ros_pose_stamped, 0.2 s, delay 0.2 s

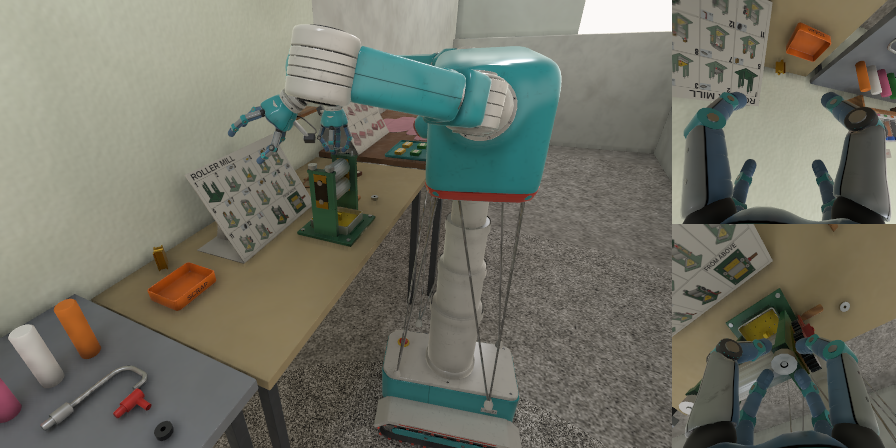R 426 -115 249, 1 0 -100, -100 -3 -1, 39, tips 0 -27 123, 26 0 123, 0 26 123, -26 0 123. L 523 241 381, 76 13 -63, -56 62 -55, 103, tips 0 59 123, 59 0 123, 0 -58 124, -59 0 123. Base. Camera 98 994 619, 26 -83 -49, -96 -26 -6
right_pose: {position: {x: 0.4262, y: -0.1146, z: 0.2493}, orientation: {x: -0.718, y: 0.696, z: -0.006, w: 0.004}}
right_gripper: {position: 0.0395}
right_thumb: {thumb_x: 0.0000, thumb_y: -0.0266, thumb_z: 0.1225}
right_index: {index_x: 0.0263, index_y: 0.0000, index_z: 0.1227}
right_middle: {middle_x: 0.0000, middle_y: 0.0262, middle_z: 0.1229}
right_ring: {ring_x: -0.0261, ring_y: 0.0000, ring_z: 0.1227}
left_pose: {position: {x: 0.5228, y: 0.2406, z: 0.3813}, orientation: {x: -0.416, y: 0.802, z: -0.130, w: 0.407}}
left_gripper: {position: 0.1034}
left_thumb: {thumb_x: 0.0000, thumb_y: 0.0587, thumb_z: 0.1233}
left_index: {index_x: 0.0587, index_y: 0.0000, index_z: 0.1234}
left_middle: {middle_x: 0.0000, middle_y: -0.0581, middle_z: 0.1236}
left_ring: {ring_x: -0.0587, ring_y: 0.0000, ring_z: 0.1234}
base: {forward: 0.0000, left: 0.0000, turn_left: 0.000}

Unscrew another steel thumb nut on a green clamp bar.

right_pose: {position: {x: 0.4266, y: -0.1140, z: 0.2496}, orientation: {x: -0.354, y: 0.935, z: -0.002, w: 0.006}}
right_gripper: {position: 0.0396}
right_thumb: {thumb_x: 0.0000, thumb_y: -0.0267, thumb_z: 0.1225}
right_index: {index_x: 0.0264, index_y: 0.0000, index_z: 0.1226}
right_middle: {middle_x: 0.0000, middle_y: 0.0263, middle_z: 0.1228}
right_ring: {ring_x: -0.0262, ring_y: 0.0000, ring_z: 0.1226}
left_pose: {position: {x: 0.5228, y: 0.2406, z: 0.3810}, orientation: {x: -0.416, y: 0.803, z: -0.130, w: 0.407}}
left_gripper: {position: 0.1036}
left_thumb: {thumb_x: 0.0000, thumb_y: 0.0589, thumb_z: 0.1233}
left_index: {index_x: 0.0591, index_y: 0.0000, index_z: 0.1236}
left_middle: {middle_x: 0.0000, middle_y: -0.0584, middle_z: 0.1235}
left_ring: {ring_x: -0.0591, ring_y: 0.0000, ring_z: 0.1236}
